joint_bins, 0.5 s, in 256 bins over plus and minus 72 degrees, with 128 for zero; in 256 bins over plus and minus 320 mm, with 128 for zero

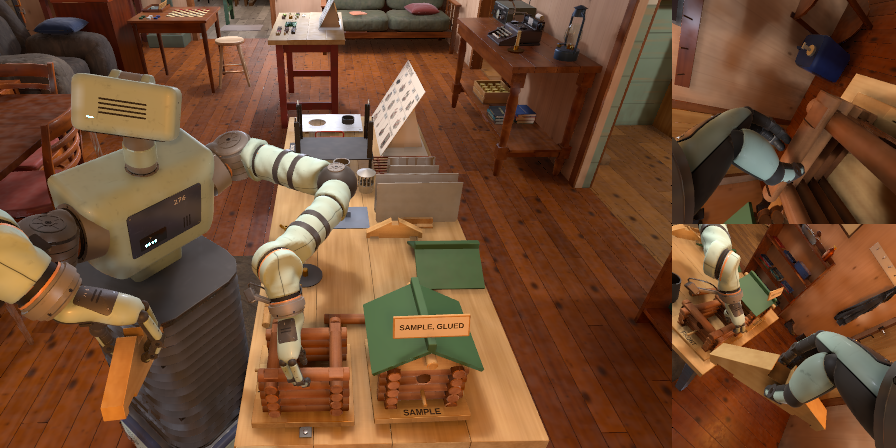R joints 94 83 -35 90 144 -109 29, 529 -292 380, 0 0 -100, 71 70 0, 20, tips 13 21 105, 18 54 105, 3 54 105. L joints 102 34 -76 92 82 -77 50, 580 -51 130, 21 23 -95, -61 79 6, 29, tips 12 -19 104, 17 -60 105, 3 -60 105. Torso joints 152. Base. Camera 960 -430 836, -51 64 -58, 79 62 0

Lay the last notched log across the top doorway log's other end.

128 128 128 128 128 128 128 15 128 130 127 128 127 128 128 127 128 130 159 137 149 151 130 119 106 128 128 128 128 128 128 128 128 128 128 128 128 128
